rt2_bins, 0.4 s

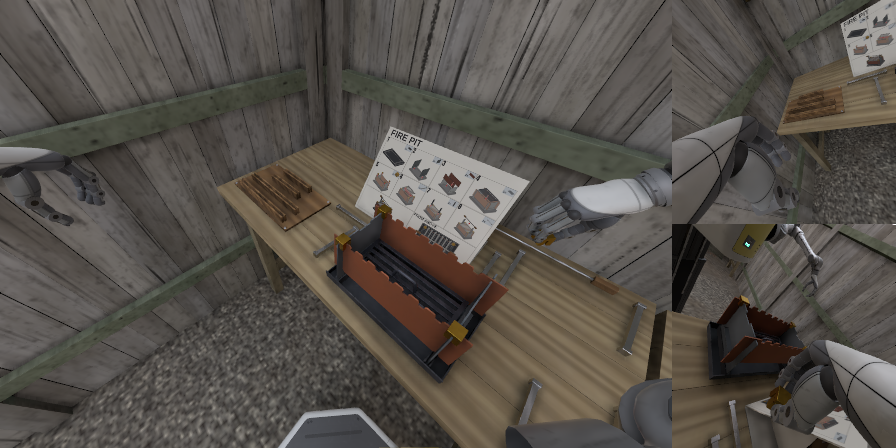R 436 -475 221, 19 12 -97, 12 98 15, 22, tips 15 32 134, 25 70 135, 6 70 135, -11 65 132. L 496 447 302, 0 0 -100, -97 26 0, 39, tips 14 -23 134, 25 -78 136, 6 -78 135, -11 -80 131. Base. Camera 133 -6 603, 69 -5 -72, -7 -100 0

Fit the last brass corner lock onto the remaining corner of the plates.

0 107 166 136 131 125 185 238 128 127 127 128 128 128 128 128 128 128 128 128 128 128 128 128 128 128 158 128 128 128 128 128 128 128 128 128 128 128 128 128 128 128
